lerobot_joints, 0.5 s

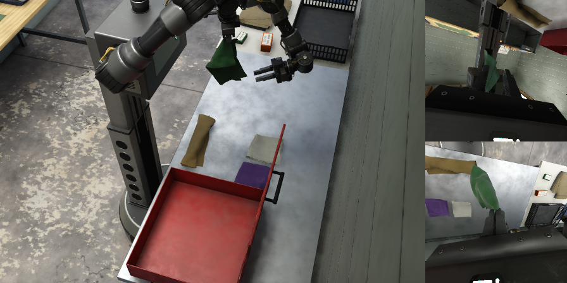R joints 136 -13 -102 105 -38 29 -159, 319 171 467, -4 26 -96, -39 88 26, 2. L joints 84 27 -147 65 42 101 71, 431 226 256, -86 -46 -23, 48 -88 1, 32. Torso joints 939. Base. Camera 798 -1168 1545, -25 59 -77, 93 36 -3
{"right_j1.pos": 135.9, "right_j2.pos": -13.3, "right_j3.pos": -101.7, "right_j4.pos": 104.9, "right_j5.pos": -38.2, "right_j6.pos": 28.5, "right_j7.pos": -159.3, "right_grip.pos": 2, "left_j1.pos": 84.4, "left_j2.pos": 26.6, "left_j3.pos": -147.0, "left_j4.pos": 64.9, "left_j5.pos": 41.9, "left_j6.pos": 101.3, "left_j7.pos": 70.5, "left_grip.pos": 29, "t1.pos": 938.9, "forward.pos": 0.0, "left.pos": 0.0, "turn_left.pos": 0.0}

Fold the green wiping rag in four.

{"right_j1.pos": 135.9, "right_j2.pos": -14.1, "right_j3.pos": -101.5, "right_j4.pos": 104.6, "right_j5.pos": -38.1, "right_j6.pos": 28.3, "right_j7.pos": -158.9, "right_grip.pos": 3, "left_j1.pos": 81.0, "left_j2.pos": 22.8, "left_j3.pos": -146.5, "left_j4.pos": 65.0, "left_j5.pos": 58.8, "left_j6.pos": 103.1, "left_j7.pos": 86.1, "left_grip.pos": 29, "t1.pos": 940.1, "forward.pos": 0.0, "left.pos": 0.0, "turn_left.pos": 0.0}
